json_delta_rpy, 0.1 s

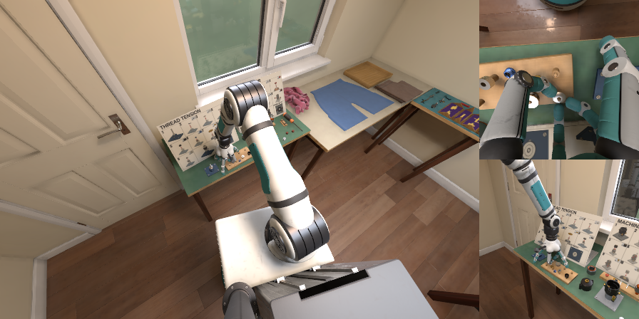R 589 109 23, 0 0 -100, 65 76 0, 22, tips 0 -19 133, 93 -30 143, 11 15 133, -12 15 133, -93 -31 143. Camera 11 171 906, 53 -14 -84, -24 -97 0

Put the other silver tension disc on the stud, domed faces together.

{"arm": {"grip": 0.17}}
